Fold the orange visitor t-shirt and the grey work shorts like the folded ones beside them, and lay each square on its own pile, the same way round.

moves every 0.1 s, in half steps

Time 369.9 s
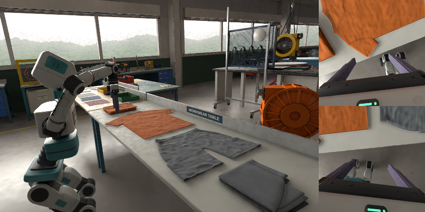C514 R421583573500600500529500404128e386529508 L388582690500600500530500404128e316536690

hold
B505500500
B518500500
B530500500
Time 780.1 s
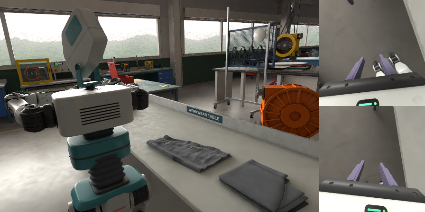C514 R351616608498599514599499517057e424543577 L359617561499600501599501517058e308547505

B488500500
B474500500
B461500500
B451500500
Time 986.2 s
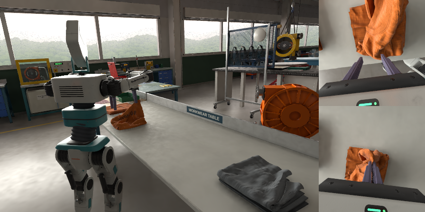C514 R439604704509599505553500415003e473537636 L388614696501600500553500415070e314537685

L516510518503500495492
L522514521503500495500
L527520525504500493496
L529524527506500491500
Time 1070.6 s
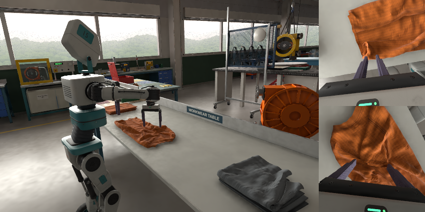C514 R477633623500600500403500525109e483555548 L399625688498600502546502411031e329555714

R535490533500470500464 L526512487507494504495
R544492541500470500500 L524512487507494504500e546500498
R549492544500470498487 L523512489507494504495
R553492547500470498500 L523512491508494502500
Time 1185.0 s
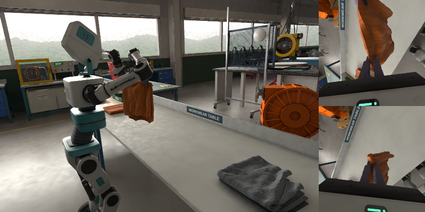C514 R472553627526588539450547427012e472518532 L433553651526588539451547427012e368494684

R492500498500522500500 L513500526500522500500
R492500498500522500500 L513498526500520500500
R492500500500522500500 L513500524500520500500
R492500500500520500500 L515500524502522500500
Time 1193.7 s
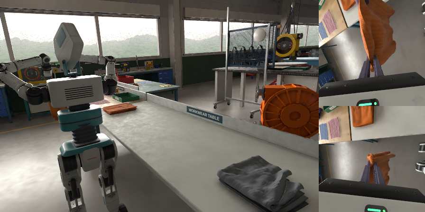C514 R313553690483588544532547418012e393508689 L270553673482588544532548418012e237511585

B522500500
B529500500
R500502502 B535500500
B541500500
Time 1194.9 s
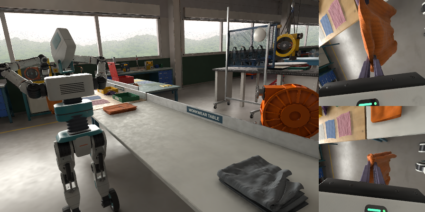C514 R278553746483588543532547418012e360508743 L235553729482588544532547418012e204511639

B572500500
B572500500
B571500500
B570500501
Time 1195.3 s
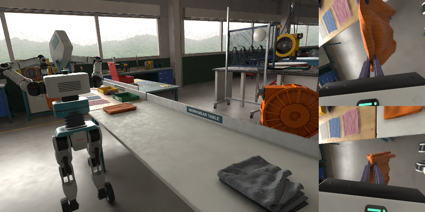C514 R262553774483588543532547418012e343508770 L219553757482588544532547418012e188511666

B569500501
B567500500
B564500500
B560500500
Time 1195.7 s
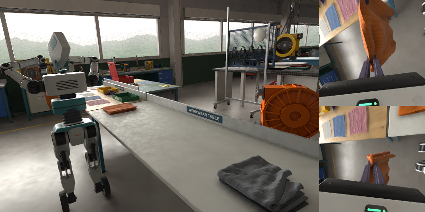C514 R246553798483588543532547418012e328508795 L203553781482588544532547418012e172511691

B556500500
B551500500
B546500500
B541500500
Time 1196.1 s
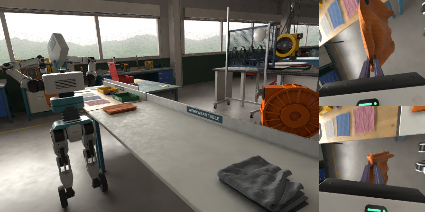C514 R235553817483589543532547418012e316508815 L192553800482588544532547418012e160511711

B535500500
B529500500
B522500500
B515500500
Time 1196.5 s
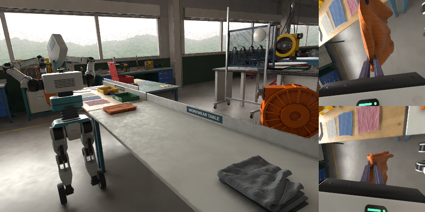C514 R229553827483589543532547418012e309508826 L186553810482588544532547418012e153511722

B509500500
B503500499
B500500495
B500500487
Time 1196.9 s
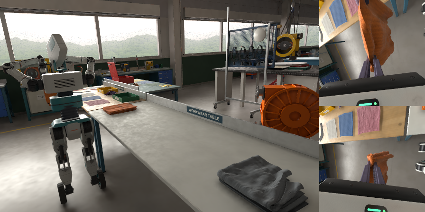C514 R229553829483588544531547417012e308508828 L186553812483588544531547418012e152511724

B501500479
R501500502 B501500472
L501500502 B501500465
B501500457
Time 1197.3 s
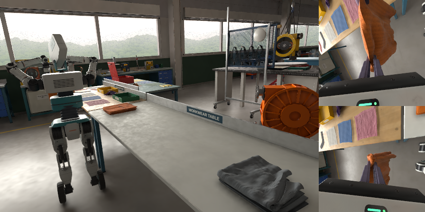C514 R240553833487588545524547415012e317508825 L195553820487588546524547415012e153511735

R502500500 L502500500 B501500451
B502500445
R502500500 B502500439
B502500434
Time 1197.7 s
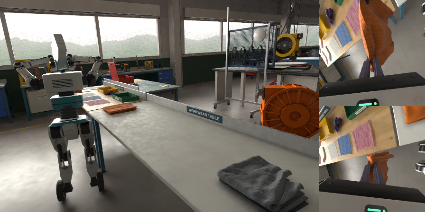C514 R259553838495588546509547412012e334508817 L213553833495588547509547412012e157510755

R502498500500502500500 B502500430
B502500427
B502500424
L502500500500502500500 B502499421
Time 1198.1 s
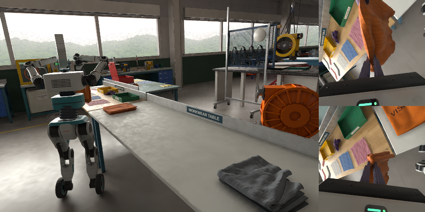C514 R286553839506588546488547412012e353508802 L240553845506588547489547413012e167510781

R502500499 B502499418
B502500417
B502500418
B502500418
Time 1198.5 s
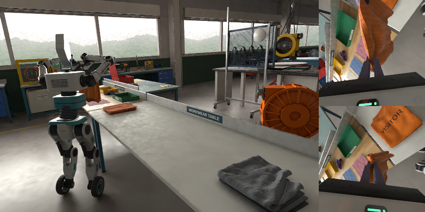C514 R315553832518588543466547418012e370508780 L272553850518588544467547418012e185511807

B502500419
B502500421
B502500424
L498498500 B502500427
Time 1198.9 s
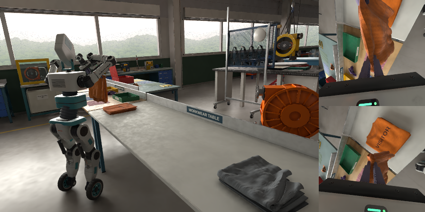C514 R340553820527588538448547429012e381508756 L302553847528588538448547429011e208511827

B502500431
B502500435
B501500440
R498500500 B501500446
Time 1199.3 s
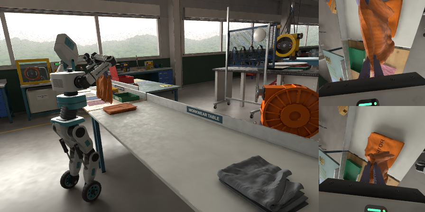C514 R357553806534588532435547440012e386508734 L326553840534588532435547440011e230511838

L498500500 B501500452
B501500458
R500500502 B501500465
B501500473
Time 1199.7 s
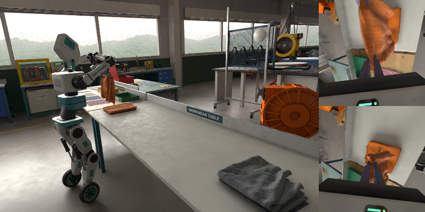C514 R366553796538588527428547448012e386508720 L339553833538588528429547448011e245511843

L498500501 B501500481
B500500488
R498498501 L498498501
hold
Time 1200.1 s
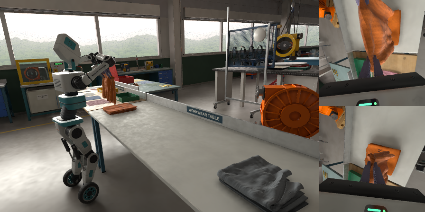C514 R368553793539588526427547451012e385508716 L342553831539588527427547450011e250511845

hold
hold
hold
hold
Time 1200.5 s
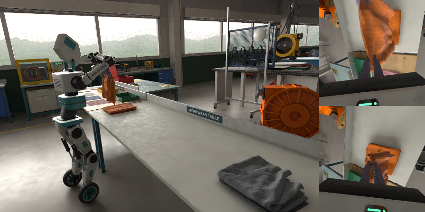C514 R368553793539588526427547450012e385507716 L342553832539588527427547450011e249511845

hold
hold
hold
hold
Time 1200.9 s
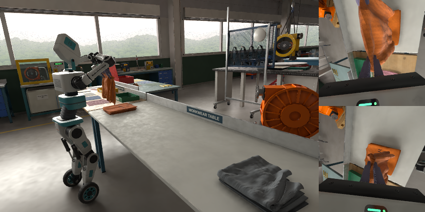C514 R368553793539588526427547450012e385507716 L342553832539588527427547450011e249511845

hold
hold
hold
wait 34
R502500500 L502500500
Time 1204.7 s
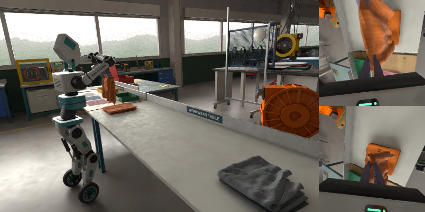C514 R368553793539588526427547450012e385507716 L342553832539588527427547450011e249511845

R504500501 L504500501
R508500502 L507500504
R509500504 L509500504
R513500505502502499500 L511500505502502499500
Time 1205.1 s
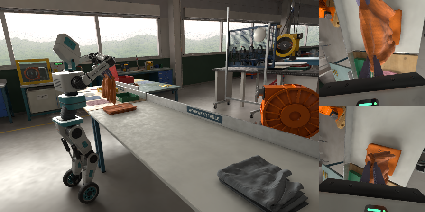C514 R370553794539588526427547451012e386508716 L344553832539588527427547450011e251511845

R515498506 L515498506
R519498507500500498500 L519498508
R522500509500500498500 L522500509500500498500
R526500510502500499500 L526500510503500497500
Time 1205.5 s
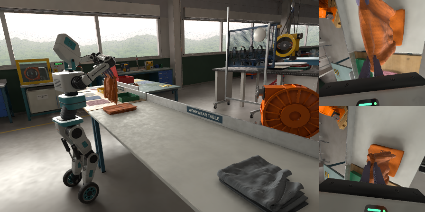C514 R374553796540588527427548451012e386509716 L348553834540587527428549451011e253511844

R528498511503502497500 L528500513
R530500513503502497500 L532500514502500499500
R533500516503500497500 L533500516503502497500
R537500517503500497500 L537500519
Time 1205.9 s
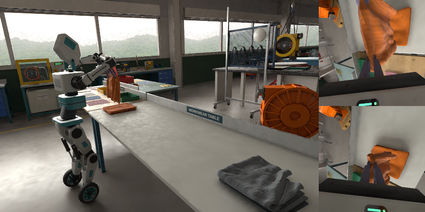C514 R381553799542586528428551452012e387510715 L355553837542586528428551452011e258512844

R539500517503502497500 L539500517503500497500
R539500517503502497500 L541500518503500497500e523498491
R541498518503500497500 L541498520503502495500
R541498520503500497500 L540496522503502495500
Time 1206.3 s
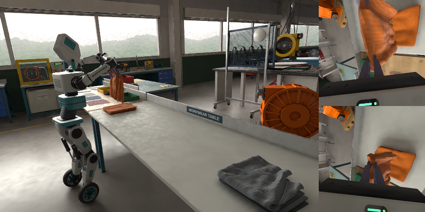C514 R390553803544585529429553453012e388512715 L364553842544585530430553453011e263512842

R538500521503500495500 L540500522503500497500
R538500521 L540500524503500497500
R538498523503502497500 L538500523503502497500
R538500523503502495500 L538500523503502495500
